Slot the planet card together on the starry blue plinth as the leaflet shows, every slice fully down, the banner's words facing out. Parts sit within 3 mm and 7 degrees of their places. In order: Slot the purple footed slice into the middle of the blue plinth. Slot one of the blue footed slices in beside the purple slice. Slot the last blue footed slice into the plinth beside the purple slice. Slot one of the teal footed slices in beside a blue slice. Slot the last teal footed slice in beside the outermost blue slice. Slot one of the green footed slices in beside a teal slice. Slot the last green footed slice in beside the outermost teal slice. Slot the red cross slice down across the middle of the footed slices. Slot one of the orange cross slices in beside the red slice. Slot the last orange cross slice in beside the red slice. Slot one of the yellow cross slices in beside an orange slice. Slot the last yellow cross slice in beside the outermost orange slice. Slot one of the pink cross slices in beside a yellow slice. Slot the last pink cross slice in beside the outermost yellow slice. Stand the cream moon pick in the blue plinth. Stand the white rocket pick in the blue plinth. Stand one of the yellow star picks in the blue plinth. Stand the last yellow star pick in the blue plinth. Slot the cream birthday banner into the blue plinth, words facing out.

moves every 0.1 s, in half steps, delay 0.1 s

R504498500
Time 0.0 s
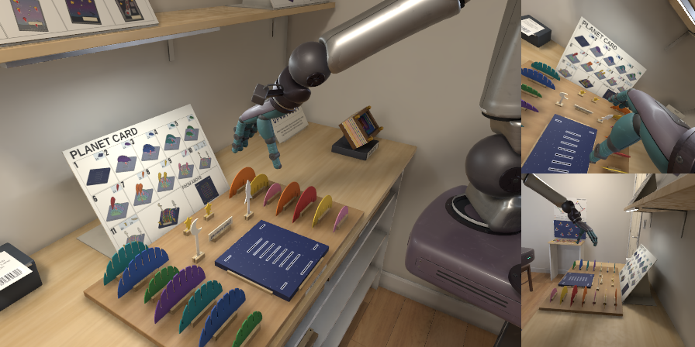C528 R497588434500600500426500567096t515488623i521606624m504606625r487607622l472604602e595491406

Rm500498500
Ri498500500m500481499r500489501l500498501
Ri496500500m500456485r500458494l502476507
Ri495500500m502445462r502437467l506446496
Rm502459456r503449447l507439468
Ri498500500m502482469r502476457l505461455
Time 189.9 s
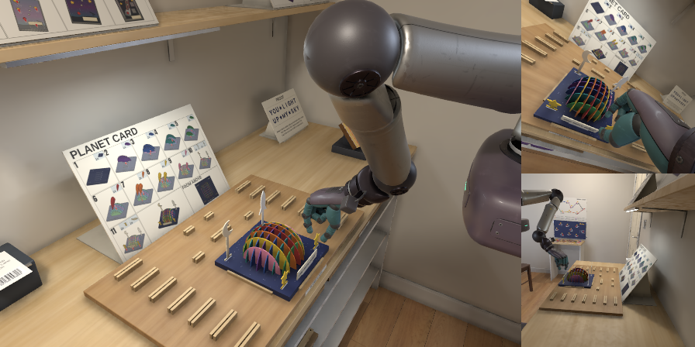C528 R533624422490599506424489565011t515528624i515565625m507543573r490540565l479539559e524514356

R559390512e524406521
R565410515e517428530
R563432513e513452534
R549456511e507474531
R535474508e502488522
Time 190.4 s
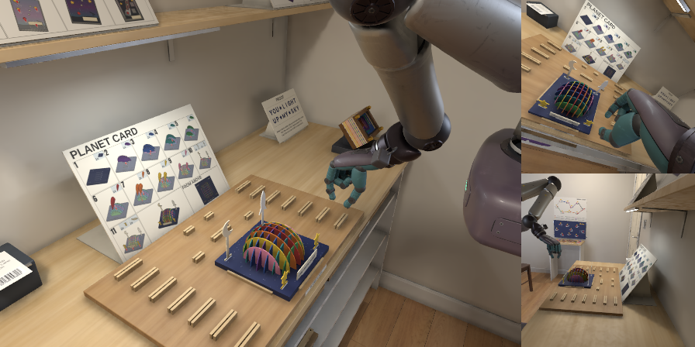C528 R544607424490599506424489565011t515529624i515565625m507543574r490540566l479539560e528500360

R520486504
hold
hold
hold
hold
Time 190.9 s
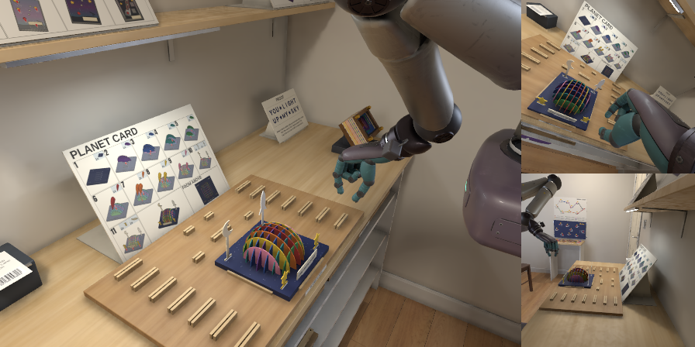C528 R547605425490599506424489565011t515529624i515565625m507543574r490540566l479539560e528498362

hold
hold
hold
hold
hold
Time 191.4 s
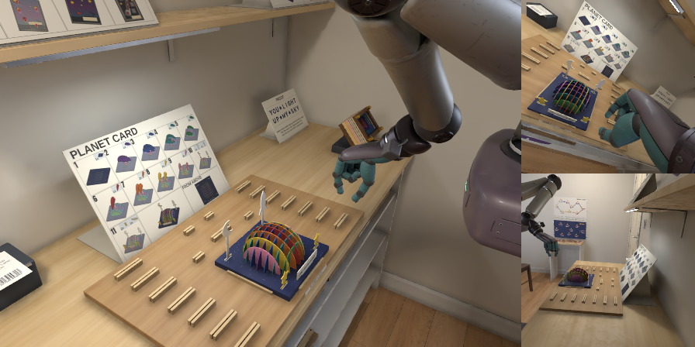C528 R547605425490599506424489565011t515529624i515565625m507543574r490540566l479539560e528498362

done
